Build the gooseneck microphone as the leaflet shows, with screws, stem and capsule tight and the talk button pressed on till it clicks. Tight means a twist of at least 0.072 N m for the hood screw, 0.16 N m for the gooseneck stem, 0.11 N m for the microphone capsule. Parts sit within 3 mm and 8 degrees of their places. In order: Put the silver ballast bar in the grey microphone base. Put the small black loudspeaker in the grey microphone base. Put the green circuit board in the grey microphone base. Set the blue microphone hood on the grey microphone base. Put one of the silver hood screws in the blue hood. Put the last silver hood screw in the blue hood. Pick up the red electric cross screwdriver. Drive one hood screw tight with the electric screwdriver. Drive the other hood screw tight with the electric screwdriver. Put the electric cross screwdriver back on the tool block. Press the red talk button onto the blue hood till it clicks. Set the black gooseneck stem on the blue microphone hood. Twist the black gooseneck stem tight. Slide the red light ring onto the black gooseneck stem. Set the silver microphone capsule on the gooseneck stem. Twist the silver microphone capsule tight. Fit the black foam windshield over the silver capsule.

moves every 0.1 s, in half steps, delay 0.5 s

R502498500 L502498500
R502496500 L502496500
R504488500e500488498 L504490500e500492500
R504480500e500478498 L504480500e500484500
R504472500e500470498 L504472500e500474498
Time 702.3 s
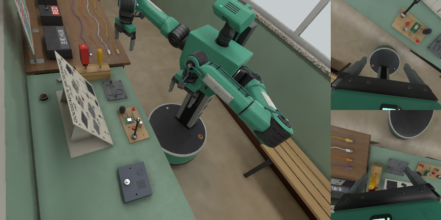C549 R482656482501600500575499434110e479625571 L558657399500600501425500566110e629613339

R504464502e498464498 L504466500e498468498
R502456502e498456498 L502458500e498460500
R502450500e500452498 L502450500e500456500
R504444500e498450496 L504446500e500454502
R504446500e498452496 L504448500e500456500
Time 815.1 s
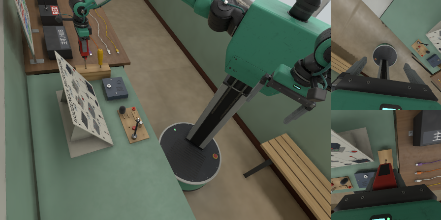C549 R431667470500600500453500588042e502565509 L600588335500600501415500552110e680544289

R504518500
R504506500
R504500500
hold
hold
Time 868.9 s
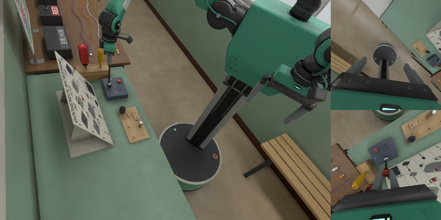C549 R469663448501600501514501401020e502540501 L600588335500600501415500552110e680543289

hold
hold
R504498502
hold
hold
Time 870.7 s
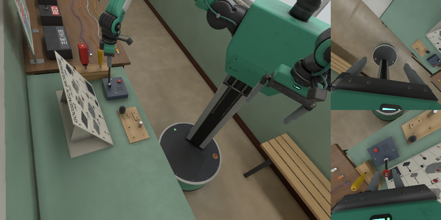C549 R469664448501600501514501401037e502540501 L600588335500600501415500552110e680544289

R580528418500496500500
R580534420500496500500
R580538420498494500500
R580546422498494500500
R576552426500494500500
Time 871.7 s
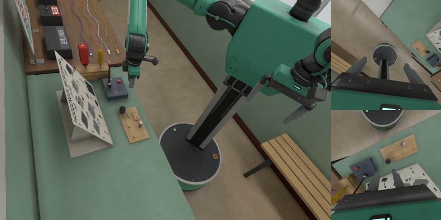C549 R504665411501600501524501403037e495585497 L600588335500600501415500552110e680543289

R526596479500494502500
R516574490
R508548496
R504522500
hold
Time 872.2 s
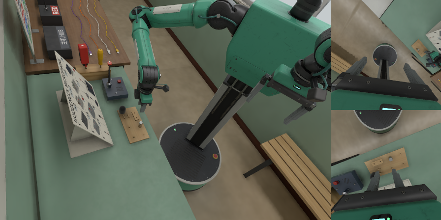C549 R519687394500600500529500404037e503623484 L600588335500600501415500552110e680543289

R502498500
hold
hold
hold
R500506500
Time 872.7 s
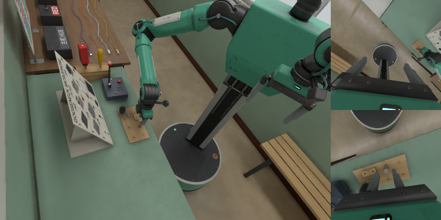C549 R522702392500600501531501405037e506629481 L600588335500600501415500552110e680543289

R500516500
R500530500
R500540500
R500538500
R502528500498500500500
R502518500
R502508500
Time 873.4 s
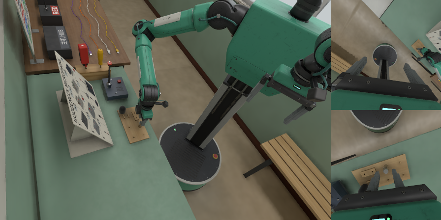C549 R522705392500600501531501405037e507631481 L600588335500600501415500552110e680543289

R502502500
hold
hold
hold
R502498502500500500463
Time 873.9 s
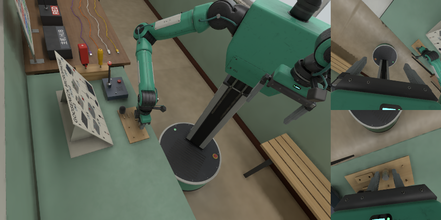C549 R521713392500600500531500405037e509633480 L600588335500600501415500552110e680543289

hold
hold
hold
hold
hold
R502492500
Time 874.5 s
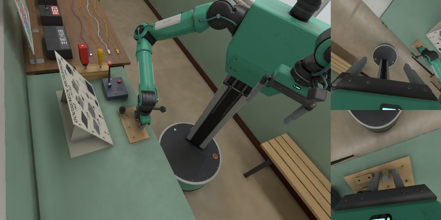C549 R521713392500600500531500405019e509633480 L600588335500600501415500552110e680543289

R502482500
R502470500
R502458500
R500438502
R496420508500498500500
R488402518e474450517
R477392528e469434527
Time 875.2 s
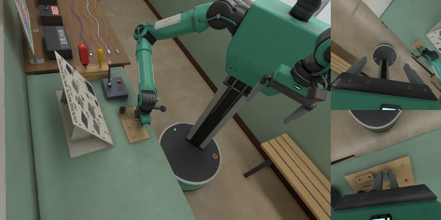C549 R521711392500600500531500405018e508632480 L600588335500600501415500552110e680543289

R465394543502498500500e467412539
R453402555502496498500
R443414567
R436424573500498500500
R432434577500498500500
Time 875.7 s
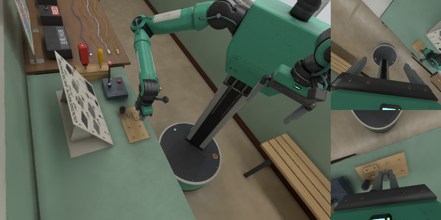C549 R519691394500600500532500405018e501619485 L600588335500600501415500552110e680543289

R428442580500496500500
R426448582e518302500
R424452584500498500500
R422458586500498500500
R422464588
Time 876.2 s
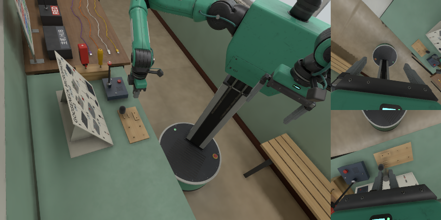C549 R506670409500600500534500406018e495588497 L600588335500600501415500552110e680543289

R424472586502498500500
R430484581502496500500
R453502557
R475514531
R492512512
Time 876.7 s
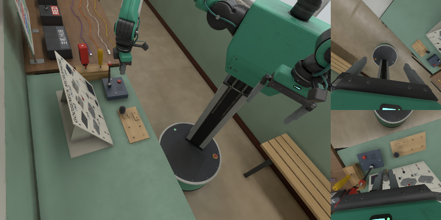C549 R486657430501600500536500407018e500539498 L600588335500600501415500552110e680543289

R500504504
hold
hold
hold
hold
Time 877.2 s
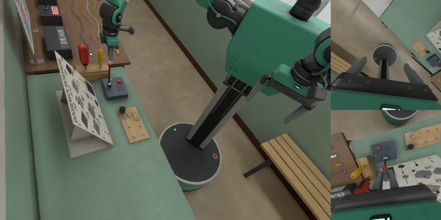C549 R469655448501600501537500407018e505533501 L600588335500600501415500552110e680543289

hold
hold
R504502500
R504506500498500502500
R504508500
R504508500
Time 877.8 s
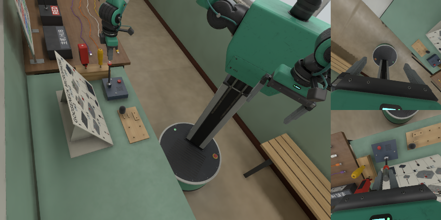C549 R469656448501600501538501407018e505533501 L600588335500600501415500552110e680543289

R504510500
R502510500
R502508502
hold
R504498502
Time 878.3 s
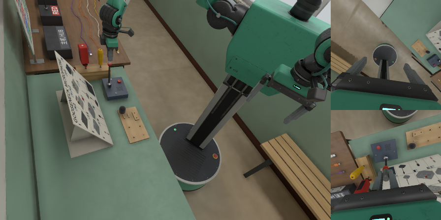C549 R470657448500600500538500407018e505534501 L600588335500600501415500552110e680543289

hold
hold
hold
hold
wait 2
R504498502500508500500
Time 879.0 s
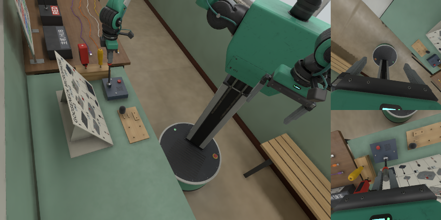C549 R469660448500600500538500407018e504536501 L600588335500600501415500552110e680543289

R504498502500520500500
R504500502502546500500
R504500502502574500500
R504502502500590500500
R504500502500594500500
R504500502500594500500
R504500502500596500500
R504502502500596500500
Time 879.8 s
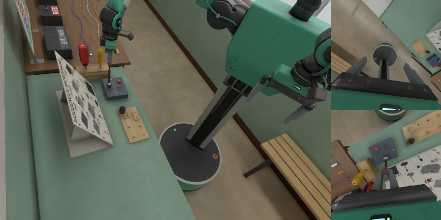C549 R469660448500600500514500401018e503535500 L600588335500600501415500552110e680543289

R504500502500594500500
R504500502500594500500
R504502502500596498500
R504502502500596498500
R504500502500594500500
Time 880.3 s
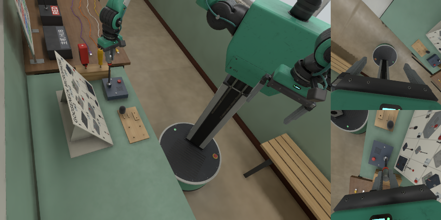C549 R469660448500600500433500426018e503533498 L600588335500600501415500552110e680543289

R506500502500594500500
R506502502500596500500
R506502502500596500500
R506500502500594500500
R506500502500594500500
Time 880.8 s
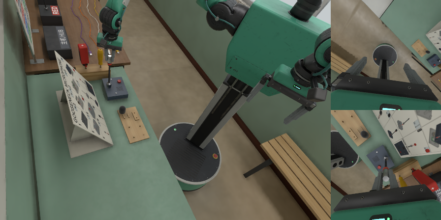C549 R469660448500600500400500504018e502530494 L600588335500600501415500552110e680543289

R506500502500594500500
R506500502500596500500
R506500502500596500500
R506502502500594500500
R506500502500594500500
